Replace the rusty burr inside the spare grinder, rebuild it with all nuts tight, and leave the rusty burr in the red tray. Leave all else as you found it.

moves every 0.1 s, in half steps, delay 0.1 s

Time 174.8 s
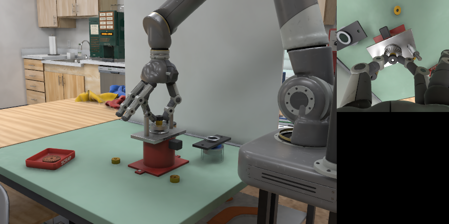C513 R494563515500600500409500458020t500477675i530621660m500520677r470620661e565443468

R501498502500566500500i500492506r500492506
R501498502500592500500i500492506r500492505
R501498502500598500500i500492505r500492505
R501498502500598500500i500492505m500470486r500492505
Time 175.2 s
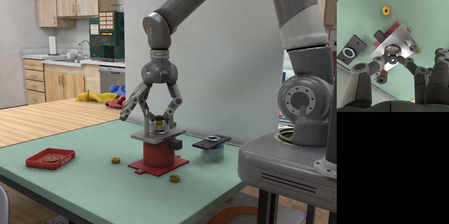C513 R494563515500600500400500499019t500478675i530612667m500520677r470611668e564443467

R502498504500598500500i500494504r500492505
R504498503500600500500i500493504r500492505
R504498503500600500500t500519492i500495502r500493504
R503498501500598500500i500498501
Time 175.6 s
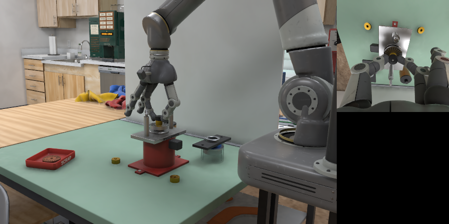C513 R494563515500600500426500567019t500478675i530604673m500520677r470601674e564443467

R504498500500598500500t500515495i500499500m500477491r500498500
R504498500500598500500t500505498i500501500m500492497r500501499
R504498500500598500500t500499500i500501500m500501500r500503499
R504498500499570498500t500498500m500502500r500503499
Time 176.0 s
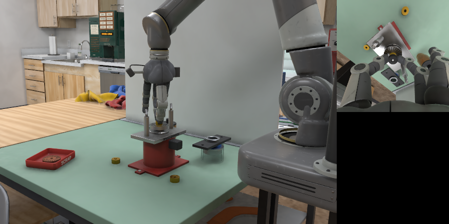C513 R494563516500600500491500600020t500478675i530601674m500521678r470597675e563443466

Rt500497500m500502500
R502500499500478500500t500496500m500503500
R500500500500432500500
R500500500500410500500i500506496m500503500r500507496
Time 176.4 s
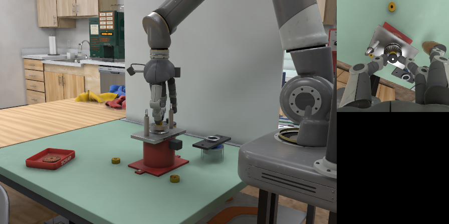C513 R494563516500600500514500599026t500474675i530602674m500524678r470600674e563443465

R500500500500404500500i500511492r500515490
R500500500500404500500t500499500i500516488r500516490
R500500500500404500500t500499500i500514490m500501500r500516489
R500500500500404500500i500512491r500511491
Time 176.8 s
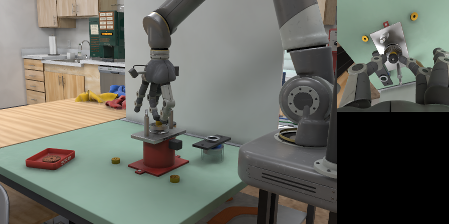C513 R494563516500600500445500584031t500472675i530611667m500526678r470612667e564443466

R500500500499406498500i500507494r500507494
R500500500499406498500i500504497
R500500500500404500500t500503500m500496500r500505496
R500498500500404500500t500504500m500495500
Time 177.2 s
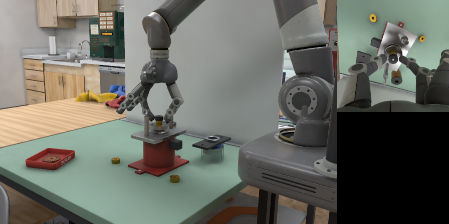C513 R494563516500600500403500525032t500471675i530623658m500527678r470620661e564443467

R502498499500406500500m500495500
R501500502500430500500t500504500m500495500
R500500500500470500500t500504500
Rt500502499m500494498r500499500
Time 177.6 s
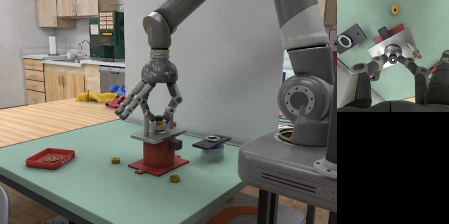C513 R494563515500600500408500460024t500475675i530624657m500522678r470625657e565443468

Rt500510497i500497503m500482493r500496503
Rt500517493i500493506m500471486r500493506
R501500502500526500500t500518492i500493506m500471486r500492506
R503500501500566500500t500519492i500492506m500470486r500492506
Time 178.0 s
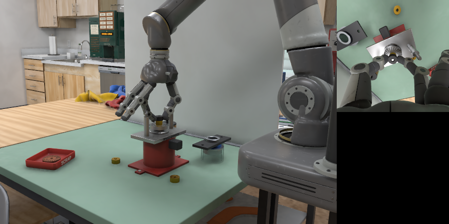C513 R494563515500600500409500458019t500478675i530622660m500519677r470621660e565443468

R503498501500590500500t500518493i500492506m500471487r500492506
R502498499500598500500i500492506m500470486r500492505
R503500501500598500500i500492505r500492505
R503500501500598500500i500492505r500492505
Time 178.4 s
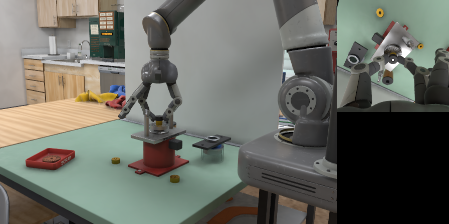C513 R494563515500600500402500517018t500479675i530612667m500520677r470611667e564443467

R503498501500598500500r500492505
R503498501500598500500i500493504m500471487r500492505
R503500501500598500500r500491504
R503500501500598500500t500513495i500497502m500478491r500496502
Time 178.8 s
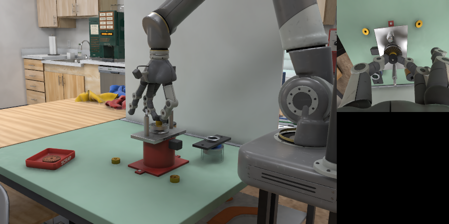C513 R494563516500600500440500580018t500479675i530604672m500520677r470602673e563443466

R504498500500598500500t500504499i500502499m500492498r500502499
R504500498500596500500t500499500i500504498m500501500r500506497
R504500498500570500500t500498500m500502500
R502500499500526500500t500497500m500503500
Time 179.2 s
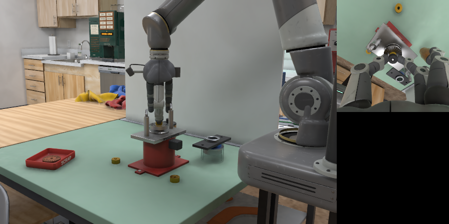C513 R494563516500600500510499600020t500478675i530603673m500521678r470600674e563443466

R500500500500476500500t500496500m500503500
R500500500500432500500
R500500500500410500500i500506496m500503500r500506496
R500500500500404500500t500498501i500511492r500513492
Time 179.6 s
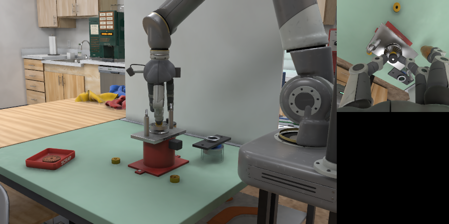C513 R494563516500600500497500600027t500474675i530605672m500524678r470603672e563443466

R500500500500404500500i500512492r500517489
R500500500499406498500t500498501i500512491m500501500r500515490
R501500502499404498500i500510492r500509493
R500500500500404500500t500499500i500507494r500505496
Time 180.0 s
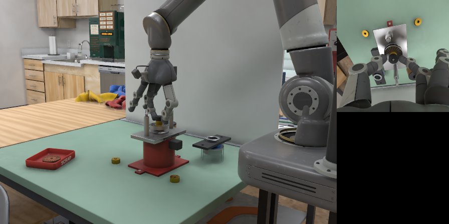C513 R494563515500600500431500572031t500472676i530617663m500526678r470619662e564443467

R500498500500406500500r500503497
R500498500500406500500t500505500i500502498m500496500
R500500500500404500500m500495500
R500500500500404500500t500505500i500501499m500495500
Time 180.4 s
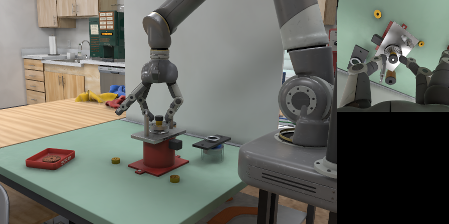C513 R494563516500600500400500507031t500472676i530624658m500526678r470624658e564443467

R500500500500432500500t500502500m500498500
R500500500499470498500t500508497i500498502m500487495r500497502
Rt500518493i500493506m500473488r500493506
Rt500525489m500464482r500493506
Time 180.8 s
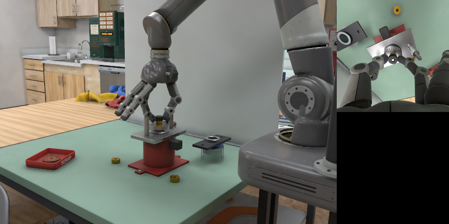C513 R494563515500600500409500458022t500476676i530624657m500522678r470624657e565443468

Rt500523490i500492506m500467484r500492506
Ri500492506r500492506
Rt500521491i500492506m500468485r500492506
R501496502i500492505m500469485r500492505
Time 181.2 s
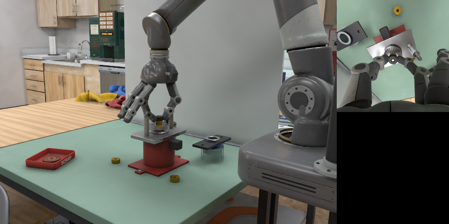C513 R494563515501600500409500458019t500478675i530615665m500520677r470615665e564443468

Ri500492505m500470486r500492505
Rt500520492i500492505r500492505
Ri500492505r500492505
Ri500493504m500470487r500492504
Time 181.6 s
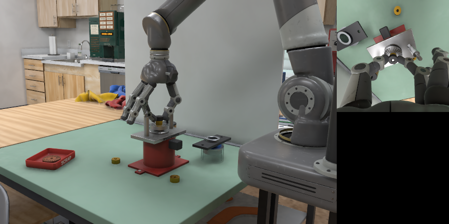C513 R494563515500600500409500458019t500478675i530606671m500520677r470605671e564443468

R501496502500510500500
R499496503501546502500
R499498503500580500500t500518493i500498501m500472488r500497501
R501496502500594500500t500517493m500473488r500497501
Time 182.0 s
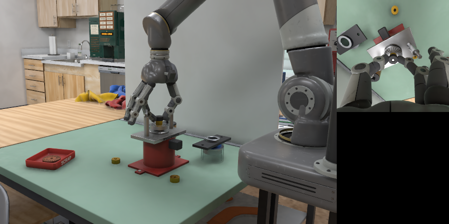C513 R494563515500600500404500472019t500478675i530599675m500520677r470597675e565443468

R499496503500598500500m500474488
R501498502500600500500t500516494i500499500m500474489
R501498502500600500500m500475489
R501496502502598499500i500499500
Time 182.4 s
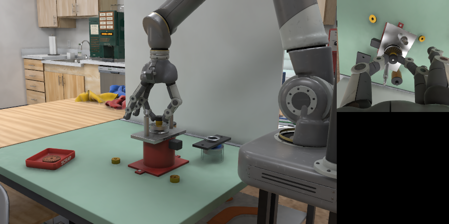C513 R494563515500600500410500544019t500478675i530598675m500520677r470595676e564443467

R501496502500598500500i500497501
R504498503500598500500
R504498503500598500500t500516494m500476490
R503498501500600500500
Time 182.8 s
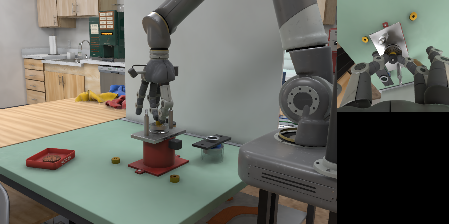C513 R494563516500600500464500593019t500478675i530595676m500520678r470595676e563443466

R504498500500590500500t500511496m500483494
R504498500500554500500t500503499m500495499
Rt500499500m500501500
R504498500t500498500m500502500
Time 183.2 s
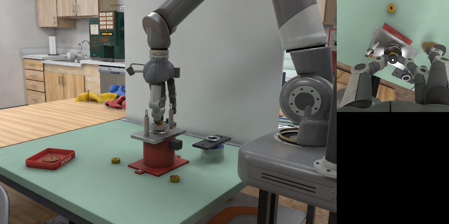C513 R494563516500600501522499598021t500477676i530594676m500521678r470595676e563443465

Rt500497499m500503499
Rt500496499i500502499m500504499r500502499
Rt500496500i500515492r500514493
Ri500517491m500503500r500520489
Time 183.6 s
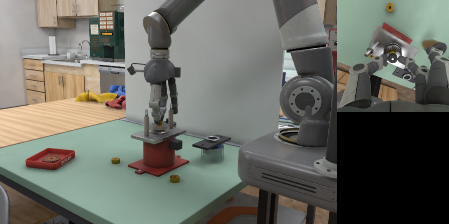C513 R494563516500600500523500597027t500474675i530595676m500524678r470595676e563443465

Ri500517490r500517490
Ri500516489m500501501r500515489
Ri500513490r500512491
Ri500509492r500509493
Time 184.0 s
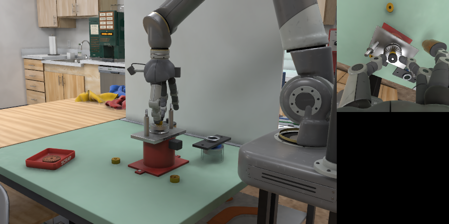C513 R494563516500600500523500597033t500471676i530615665m500527678r470615665e563443465

Ri500505496r500505496
hold
Rr500501499
hold
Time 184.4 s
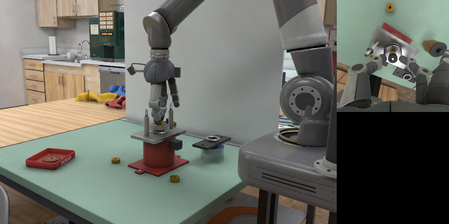C513 R494563516500600500523500597033t500471676i530625657m500527678r470624658e563443465

R500502500
Ri500501499
Ri500501499
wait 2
R502482499
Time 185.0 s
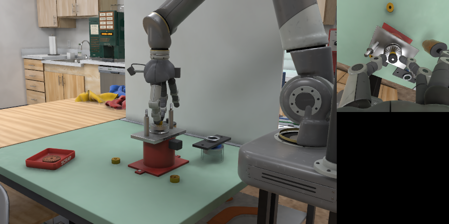C513 R494563516500600500523500597033t500471676i530623658m500527678r470624657e563443465

R502458499500496500500t500499500i500502498
R510432502500484500500t500491500m500509500
R522416507499466498500t500482500m500517500
R548430513499456498500t500476500m500524500
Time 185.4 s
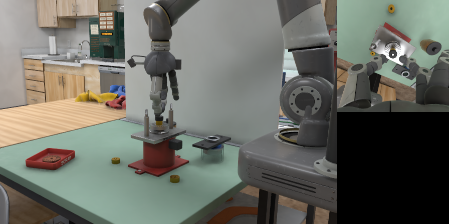C513 R495554516500600501518500598036t500469676i530623659m500529678r470624657e567442463

R578464522500452500500t500478500m500521500
R598506527499450498500
R604538529499446498500
R598562527499446498500
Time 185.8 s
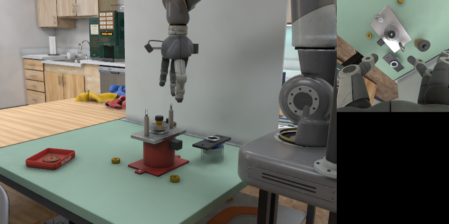C513 R511546520500600500482499598084t500446676i530623659m500553679r470624657e578440457

R593574525499446498500
R582582522502446499500
R571588519502446499500
R552582513502454499500
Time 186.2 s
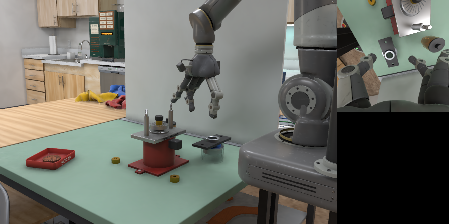C513 R531562525500600500443500582089t500443676i530623659m500555678r470624657e580440458

R530566509500466500500
R514538504500480500500
R505514502
R502500499502500499500
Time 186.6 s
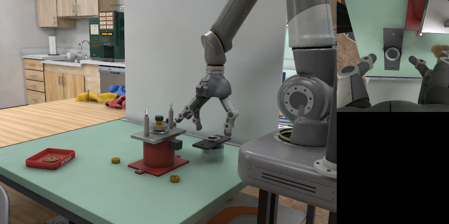C513 R539576528500600499423500564089t500443676i530623659m500555678r470624657e575441464

hold
R498500501
R498514501
R500532500
